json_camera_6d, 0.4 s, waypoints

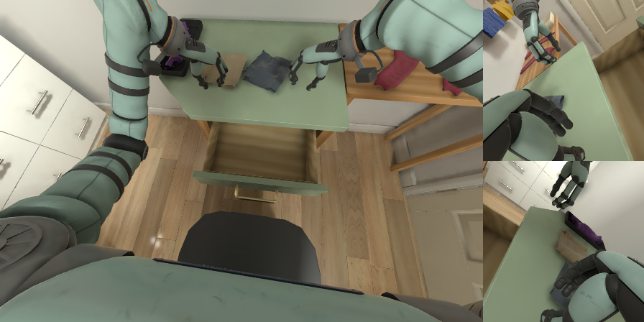R 159 -204 421, -1 31 95, -86 -49 16, 28, tips 13 19 104, 17 59 105, 4 60 106. L -77 -203 422, 4 33 94, -96 27 -6, 24, tips 13 -21 105, 18 -57 105, 4 -58 105. Base. Camera 1202, -4 -33 -94
{"right": {"position": [0.159, -0.204, 0.421], "rotation": [-0.517, 0.811, -0.273, -0.856, -0.493, 0.155], "gripper": 0.028, "thumb": [0.013, 0.019, 0.104], "index": [0.017, 0.059, 0.105], "middle": [0.004, 0.060, 0.106]}, "left": {"position": [-0.077, -0.203, 0.422], "rotation": [0.277, 0.902, -0.331, -0.960, 0.274, -0.057], "gripper": 0.024, "thumb": [0.013, -0.021, 0.105], "index": [0.018, -0.057, 0.105], "middle": [0.004, -0.058, 0.105]}, "base": [0.000, 0.000, 0.000]}

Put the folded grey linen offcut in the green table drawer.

{"right": {"position": [0.137, -0.293, 0.503], "rotation": [-0.510, 0.816, -0.271, -0.859, -0.497, 0.121], "gripper": 0.039, "thumb": [0.012, 0.014, 0.104], "index": [0.017, 0.065, 0.105], "middle": [0.004, 0.066, 0.106]}, "left": {"position": [-0.077, -0.204, 0.423], "rotation": [0.277, 0.901, -0.332, -0.960, 0.274, -0.057], "gripper": 0.024, "thumb": [0.013, -0.022, 0.104], "index": [0.018, -0.058, 0.105], "middle": [0.004, -0.058, 0.105]}, "base": [0.000, 0.000, 0.000]}
